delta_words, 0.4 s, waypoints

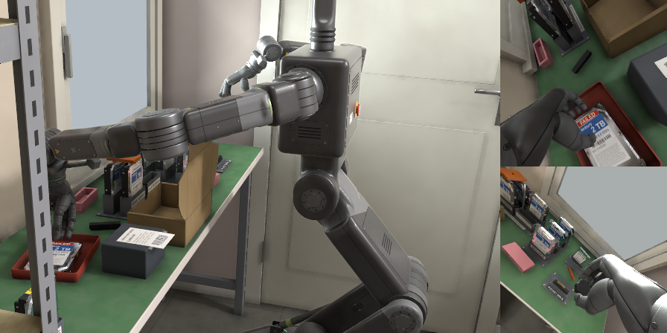R -28 460 1940, 0 100 0, -100 0 6, 25, tips 15 28 124, 21 68 125, 4 69 124, -13 64 122, -27 66 110. L -418 635 1258, -1 91 -42, -2 -42 -91, 50, tips 15 -15 125, 21 -79 125, 4 -80 125, -13 -78 121, -28 -82 109. Base. Camera 1452, 2 33 94, 100 -5 0

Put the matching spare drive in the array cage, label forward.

R right 0 close 15t502519494i500489497m500493497r500500500l500500500 L right 1 up 94 away 1 tipaway 0 close 20t501489498i499507500m500505499r500502500l500503500 B500500500
